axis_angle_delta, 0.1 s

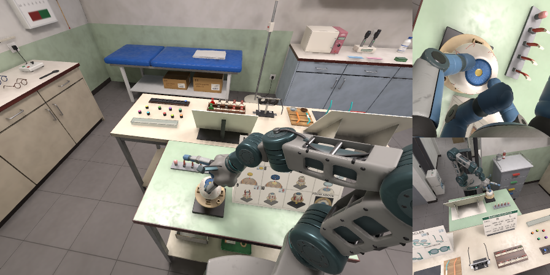R 377 220 166, 15 42 -89, 94 -33 0, 32, tips 0 -24 159, 126 0 136, 0 26 159, 24 0 99. Base. Camera 21 177 732, 71 12 -69, 17 -99 0

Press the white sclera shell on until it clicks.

position: 0.1 -0.1 2.2; rotation: -0.94 -0.23 -0.24 0.3; gripper: 2.5; thumb: 0.0 0.1 -0.5; index: 0.0 0.0 0.0; middle: 0.0 -0.6 -0.4; ring: 0.0 0.0 0.0
base: 0.0 0.0 0.0
